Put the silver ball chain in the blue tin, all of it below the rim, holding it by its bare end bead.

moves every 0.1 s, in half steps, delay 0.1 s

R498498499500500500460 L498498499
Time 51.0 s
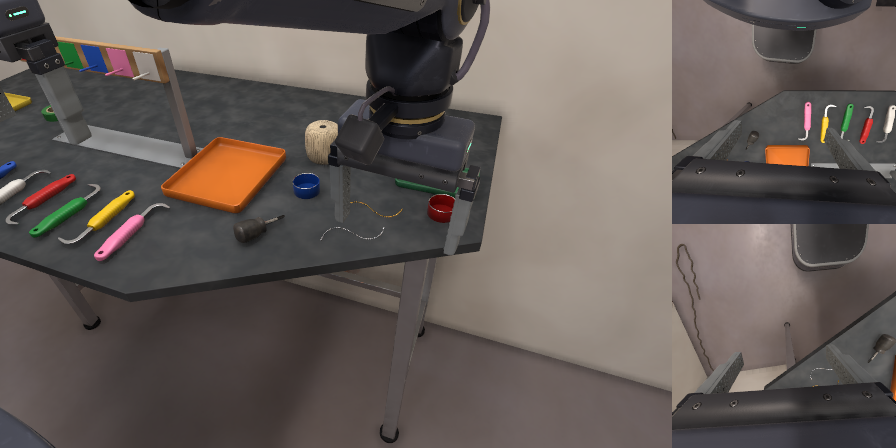C541 R513574332500600500410500544110e470493270 L420551351500600500410500544110e347488323

R499500508500500500460
R501506523500498500460
R503514549500496500500
R505524575500494500460
R508530591500494500460
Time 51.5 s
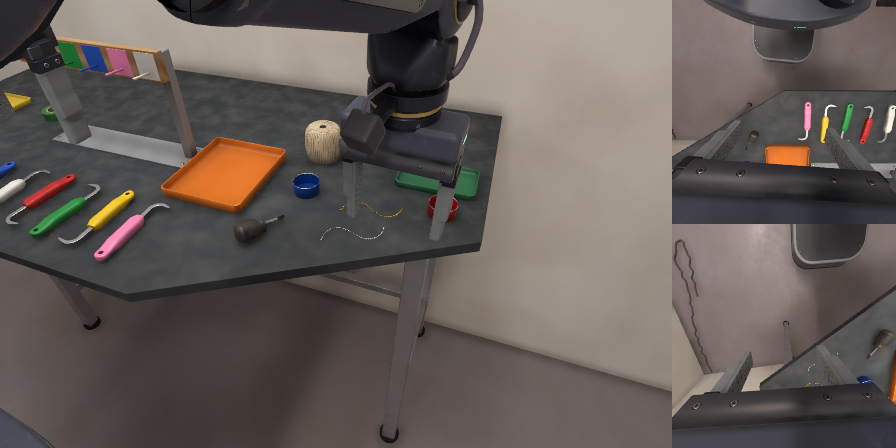C541 R514576339500600500410500543077e472495275 L420551351500600500410500544110e347488323

R507534593501494498460
R508538591503494499460 L497500497
R506542590503492499466
R508548585500494500500
R506556582500494500500
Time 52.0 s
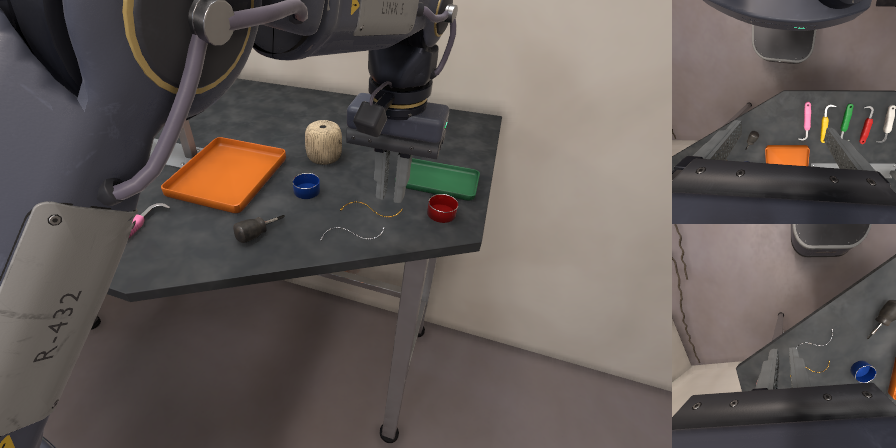C541 R517587364500600500407500537007e476507297 L420551351500600500410500544110e347487323

R506566576503494499500
R505574567503492499500
R505574548503494499500
R503570530503494499500
R501554515501494498500
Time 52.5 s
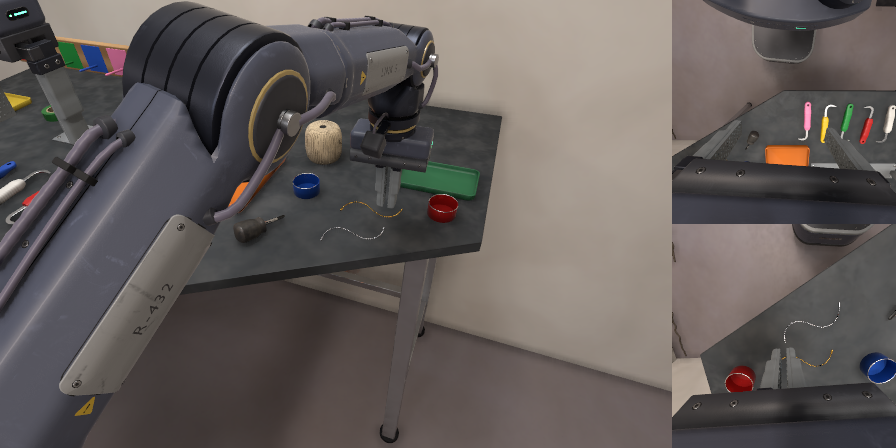C541 R518603380500600500405500532006e480527314 L420551351500600500410500544110e347487323

R498534506
R498518499
R499504497502500501500
hold
hold
